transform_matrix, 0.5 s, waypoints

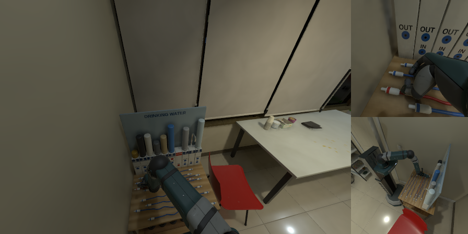R 583 330 801, 6 59 -81, 98 -19 -6, 8, tips 18 30 106, 18 63 108, 6 44 74. Camera 28 156 1775, 83 -16 -54, -19 -98 0
matrix: 0.186 0.980 0.065 0.583 0.789 -0.189 0.585 0.330 0.586 -0.058 -0.808 0.801; gripper: 0.008; thumb: 0.018 0.030 0.106; index: 0.018 0.063 0.108; middle: 0.006 0.044 0.074

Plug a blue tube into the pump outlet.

matrix: 0.175 0.983 0.057 0.583 0.789 -0.175 0.589 0.340 0.589 -0.058 -0.806 0.795; thumb: 0.018 0.031 0.106; index: 0.017 0.063 0.108; middle: 0.006 0.043 0.074
